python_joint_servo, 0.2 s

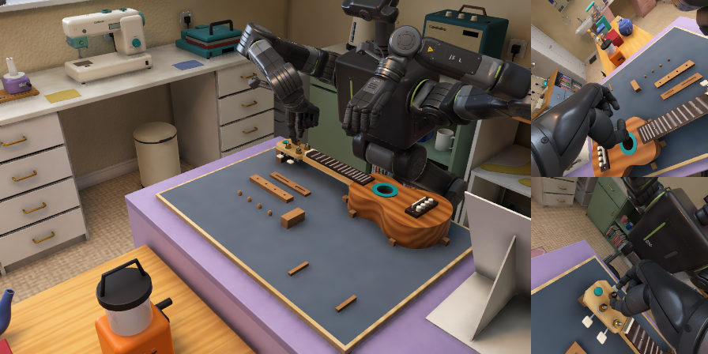R joints 125 7 -104 78 -35 109 52, 392 -16 97, 0 1 -100, -95 -33 0, 11, tips 16 28 125, 15 65 126, 6 43 73, -10 41 65, -22 39 59. L joints 150 60 -103 119 95 -85 59, 434 236 203, 0 0 -100, -100 0 0, 10, tips 17 -29 106, 17 -65 108, 6 -43 74, -10 -40 66, -21 -39 59. Torso joints 165. Base. Camera 1245 870 686, -55 -66 -51, -77 64 -1
right.servo_j([2.184, 0.119, -1.811, 1.368, -0.613, 1.902, 0.910])
right.gripper.move(0.011)
right.move_thumb(0.016, 0.028, 0.125)
right.move_index(0.015, 0.065, 0.126)
right.move_middle(0.006, 0.043, 0.073)
right.move_ring(-0.010, 0.041, 0.065)
right.move_little(-0.022, 0.039, 0.059)
left.servo_j([2.623, 1.046, -1.799, 2.079, 1.651, -1.485, 1.021])
left.gripper.move(0.010)
left.move_thumb(0.017, -0.029, 0.106)
left.move_index(0.017, -0.065, 0.108)
left.move_middle(0.006, -0.043, 0.074)
left.move_ring(-0.010, -0.040, 0.066)
left.move_little(-0.021, -0.039, 0.059)
torso.move(0.165)
base.move(0.000, 0.000, 0.000)

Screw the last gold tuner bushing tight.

right.servo_j([2.272, 0.012, -1.876, 1.419, -0.761, 1.990, 0.405])
right.gripper.move(0.010)
right.move_middle(0.006, 0.043, 0.074)
right.move_ring(-0.010, 0.041, 0.066)
right.move_little(-0.021, 0.039, 0.058)
left.servo_j([2.619, 1.047, -1.802, 2.082, 1.648, -1.481, 1.023])
left.move_middle(0.006, -0.044, 0.074)
left.move_little(-0.022, -0.039, 0.059)
torso.move(0.166)
